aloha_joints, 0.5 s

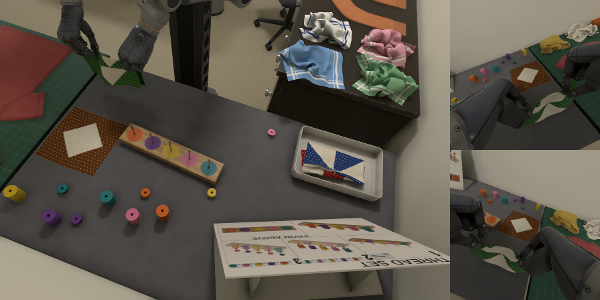R joints 67 -32 -50 117 9 -68 -21, 385 -96 126, 1 37 -93, 100 0 0, 0, tips 14 34 124, 17 46 124, 7 45 63, -10 43 56, -22 42 51. L joints -12 -11 -15 113 -2 -60 34, 383 13 126, 0 -38 -92, -100 0 0, 0, tips 15 -31 123, 18 -45 123, 6 -45 63, -10 -43 56, -22 -42 51. Torso joints 717. Base. Camera 884 450 740, -49 -9 -87, -34 94 9
[-0.213, -0.185, -0.258, 1.973, -0.042, -1.052, 0.590, 0.00, 0.015, -0.031, 0.123, 0.018, -0.045, 0.123, 0.006, -0.045, 0.063, -0.010, -0.043, 0.056, -0.022, -0.042, 0.051, 1.167, -0.558, -0.874, 2.040, 0.166, -1.182, -0.375, 0.00, 0.014, 0.034, 0.124, 0.017, 0.046, 0.124, 0.007, 0.045, 0.063, -0.010, 0.043, 0.056, -0.022, 0.042, 0.051, 0.717, 0.000, 0.000, 0.000]

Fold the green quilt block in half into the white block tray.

[-0.215, -0.169, -0.261, 2.011, -0.041, -1.107, 0.594, 0.00, 0.018, -0.062, 0.110, 0.024, -0.017, 0.106, 0.006, -0.045, 0.063, -0.010, -0.043, 0.055, -0.021, -0.041, 0.052, 1.186, -0.560, -0.904, 2.080, 0.147, -1.230, -0.358, 0.00, 0.017, 0.050, 0.119, 0.020, 0.034, 0.118, 0.007, 0.045, 0.063, -0.010, 0.044, 0.056, -0.021, 0.042, 0.051, 0.717, 0.000, 0.000, 0.000]
